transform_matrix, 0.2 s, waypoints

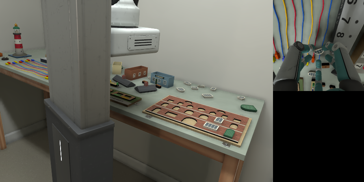R 140 702 889, 0 -1 -100, 86 -51 0, 43, tips 0 -30 146, 28 -9 146, 18 24 146, -17 24 147, -28 -9 146. Base. Camera -372 -625 1244, 61 71 -35, 77 -63 6
matrix: 0.510 0.860 -0.002 0.140 0.860 -0.510 -0.006 0.702 -0.006 0.001 -1.000 0.889; gripper: 0.043; thumb: 0.000 -0.030 0.146; index: 0.028 -0.009 0.146; middle: 0.018 0.024 0.146; ring: -0.017 0.024 0.147; little: -0.028 -0.009 0.146
base: 0.000 0.000 0.000

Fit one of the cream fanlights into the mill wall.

matrix: 0.512 0.859 -0.002 0.139 0.859 -0.512 -0.004 0.702 -0.005 0.000 -1.000 0.885; little: -0.029 -0.009 0.146
